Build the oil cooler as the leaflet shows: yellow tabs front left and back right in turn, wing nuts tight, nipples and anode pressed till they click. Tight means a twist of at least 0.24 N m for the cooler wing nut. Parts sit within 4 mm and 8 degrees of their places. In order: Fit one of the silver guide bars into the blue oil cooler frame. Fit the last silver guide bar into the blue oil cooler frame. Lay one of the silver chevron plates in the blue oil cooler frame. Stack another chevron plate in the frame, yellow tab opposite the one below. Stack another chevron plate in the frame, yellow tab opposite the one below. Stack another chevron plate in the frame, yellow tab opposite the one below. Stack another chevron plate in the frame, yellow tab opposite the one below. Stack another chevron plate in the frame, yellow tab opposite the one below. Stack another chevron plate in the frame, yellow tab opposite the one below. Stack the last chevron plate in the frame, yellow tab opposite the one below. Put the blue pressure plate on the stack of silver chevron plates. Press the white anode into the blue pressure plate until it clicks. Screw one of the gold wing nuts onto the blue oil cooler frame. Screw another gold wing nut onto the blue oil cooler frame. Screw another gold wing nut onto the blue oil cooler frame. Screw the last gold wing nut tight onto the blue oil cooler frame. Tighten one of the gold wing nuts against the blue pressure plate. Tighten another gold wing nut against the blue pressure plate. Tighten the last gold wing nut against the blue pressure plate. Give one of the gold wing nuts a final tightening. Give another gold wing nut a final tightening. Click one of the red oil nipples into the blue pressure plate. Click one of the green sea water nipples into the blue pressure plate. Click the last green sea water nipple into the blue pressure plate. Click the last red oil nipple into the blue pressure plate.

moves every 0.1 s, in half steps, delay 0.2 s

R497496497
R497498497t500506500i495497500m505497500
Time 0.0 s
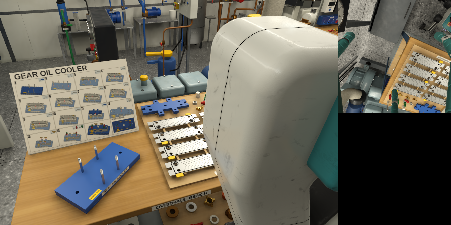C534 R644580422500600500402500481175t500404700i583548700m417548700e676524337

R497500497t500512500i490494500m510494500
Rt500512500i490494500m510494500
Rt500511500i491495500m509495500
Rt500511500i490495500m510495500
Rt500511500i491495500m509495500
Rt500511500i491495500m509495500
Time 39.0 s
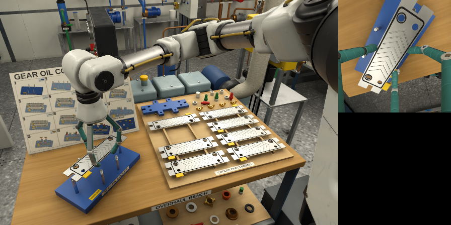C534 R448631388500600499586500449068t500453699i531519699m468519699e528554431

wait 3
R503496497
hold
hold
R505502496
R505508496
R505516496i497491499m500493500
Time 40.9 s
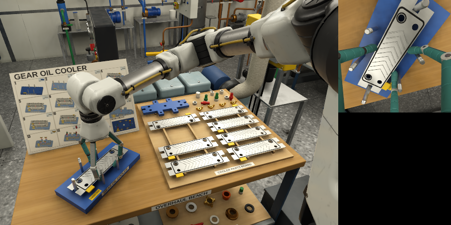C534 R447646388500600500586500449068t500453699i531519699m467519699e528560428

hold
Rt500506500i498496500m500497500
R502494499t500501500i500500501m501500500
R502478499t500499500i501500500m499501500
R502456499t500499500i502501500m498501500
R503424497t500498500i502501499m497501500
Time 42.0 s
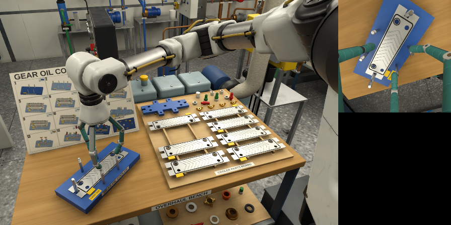C534 R450632391500600500584500446082t500447699i538522699m461522699e531554432

R605494616499536498500
R605496616500538500500
R605496616502538499500
R606496614502538499500
R605496616500538500500
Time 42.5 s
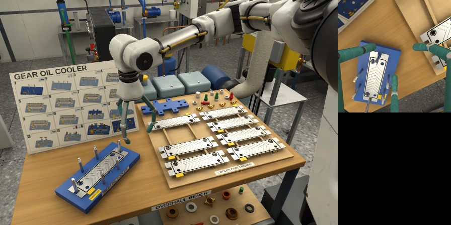C534 R473629417500600500567500426087t500450699i543525699m457525699e556539443

R605498616500538500500
R603502614500536500500e578420492
R599510610500534500500e560438490
R586526595502528499500e543462491
R568542574502522499500
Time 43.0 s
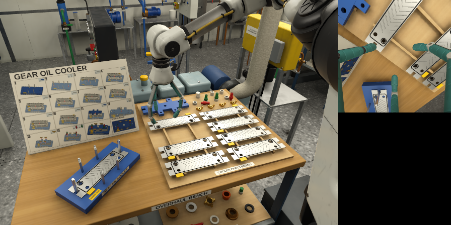C534 R496630443500600500543500410087t500450699i543525699m457525699e578518444

R541552541502514499500
R519548518
R506532500
hold
hold
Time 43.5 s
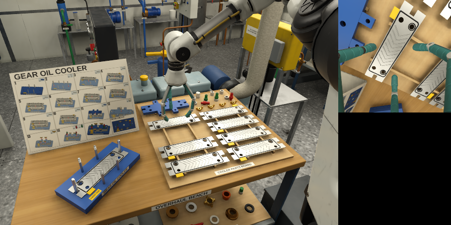C534 R507640456500600500531500405087t500450699i543525699m457525699e583514443

hold
R502496499
hold
R500506497
R502524496500502503500
R502542496
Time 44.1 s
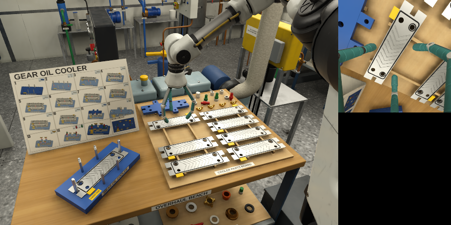C534 R507641456501600500531500405087t500450699i543525699m457525699e582515443

R500548497
R502540496
hold
hold
R502498499
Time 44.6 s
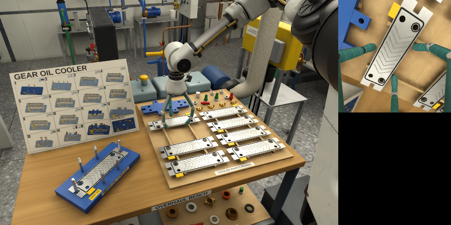C534 R507648456500600500530500405087t500450699i543525699m457525699e579519444

hold
hold
Rt500505500i496497500m504498500
hold
Rt500505500i496497500m504498500
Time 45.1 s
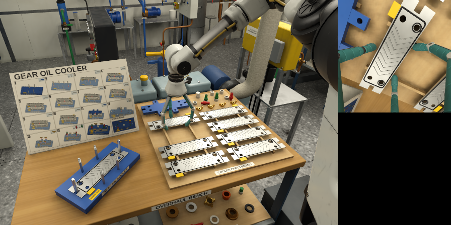C534 R507650456499600500530500405087t500450699i543525699m457525699e579519444

Rt500501500i496497500m504497500
Ri500500501m504497500
Rm504497500
Rm504497500
Rm504497500
Rt500502500i497498500m502498500
Rt500507499i491495499m506495499
Rt500510499i488493498m509493498
Ri492494498
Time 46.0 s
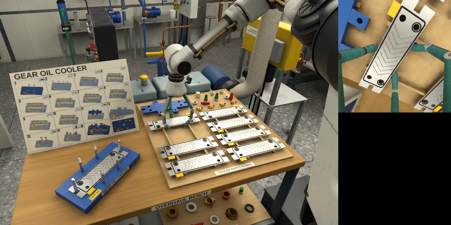C534 R507650456499600500530500405077t500453700i540523700m464522699e579519444

R502486496t500512499i495493499m508492499
R502470496t500511499i497493499m506492499
R498446494500496500500m505492499
R494422490500490500500i498492499m504491499
R478412469500484500500
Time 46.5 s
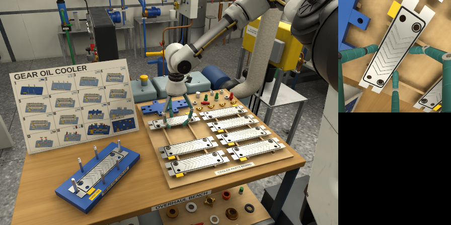C534 R507649456499600500530500405069t500455699i533521699m468521699e580518444

R455414443500478500500
R432436416500472500500
R413464401500470500500m503490499
R406486391499468498500
R404496388499466498500i499493500m502490499
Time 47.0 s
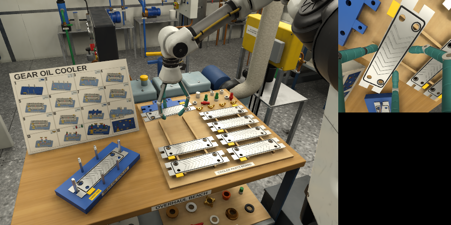C534 R500632448499600500543500409069t500454699i533520699m468520699e582515443

R404498388500466500500
R404498388501466502500
R404496388501466502500e403578487
R405496386500466500500
R405496389500466500500
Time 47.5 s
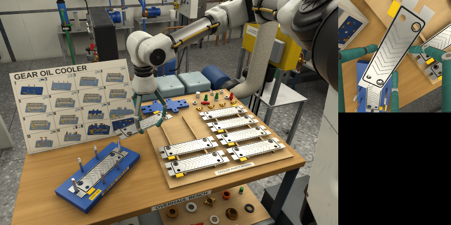C534 R478631423500600500564500423069t500454699i534520699m468520699e564533444

R408498389500468500500
R414498397501474502500
R425498409501478502500
R441500427501484502500
R455502446501488502500
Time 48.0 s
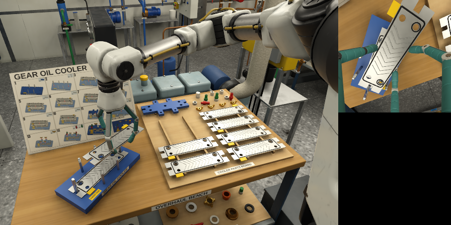C534 R457631399500600500581500442069t500454699i534520699m468520699e540549437

R472502466
R487500482498496501500
hold
hold
hold
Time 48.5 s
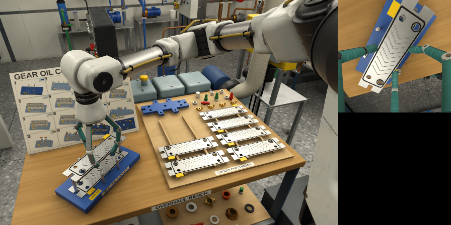C534 R447631388500600500586500449069t500454699i534520699m468520699e528554431

R503502495503498500500
R502506493506498500500
R502512493
R502516496
R502528499
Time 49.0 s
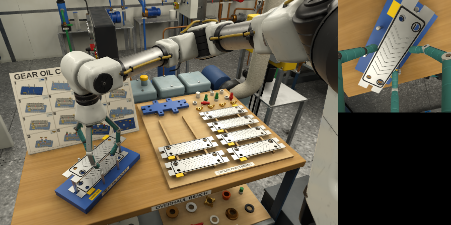C534 R447632388500600500587500450069t500454699i534520699m468520699e528555430

R502540499
R503548497
R503550497
R503544497
R502536496
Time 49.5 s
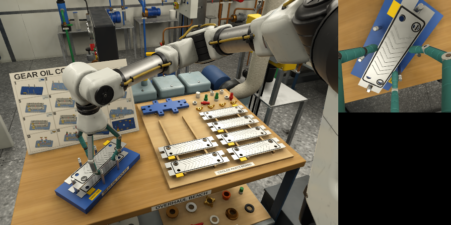C534 R447640387500600502587501450069t500454699i534520699m468520699e528558429

R502522499501500502500
hold
hold
R503496497
hold
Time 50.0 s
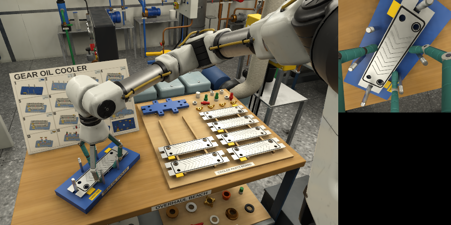C534 R447647387499600502587501450069t500454699i534520699m468520699e528561428

Rt500509499i499494499m503494499
Rt500503500i500498500m501498500
R502492499t500499500i501500500m499500500
R502476499t500499500i501501500m498500500
R502454499t500499500i502501500m498501500
R503424497t500498500i503501500m497501500
R511404501500502500500t500495500i506503500m494503500
R554418516499512498500t500497500i507503500m492504500
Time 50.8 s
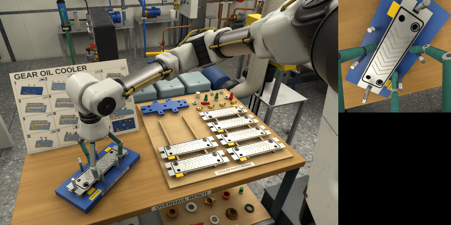C534 R447644388499600502587502450073t500452700i535521699m466521699e528560428

R600444537499524498500t500501500
R638474551499534498500m496503500
R648486556499540498500
R650496555499544498500m499500500
R647498555499546498500
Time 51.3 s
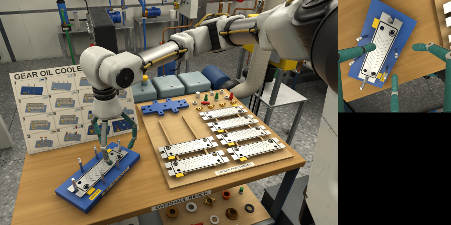C534 R461630393499600502580502440086t500450700i542524699m458525699e541550437

R648498553499546498500
R650498555499544498500
R648502553497542500500
R643508553497540500500e609370481
R622524545497534500500e579402478
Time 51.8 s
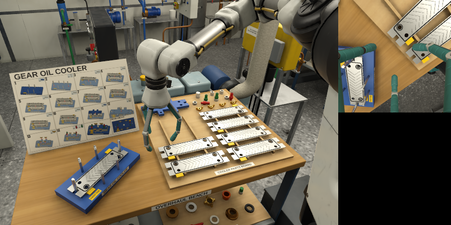C534 R494629406500600501555501416086t500450700i542524699m457525699e571527445

R596542533499528498500e551444485
R558552518499518498500
R526550509
R507532502
hold
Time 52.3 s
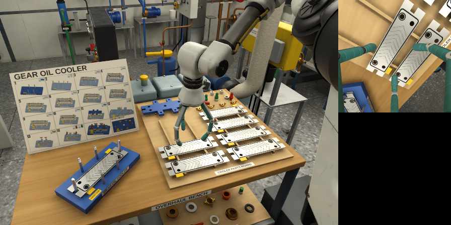C534 R519636416500600500532500405086t500450700i542524699m457525699e587507441

R500502497
hold
hold
hold
hold
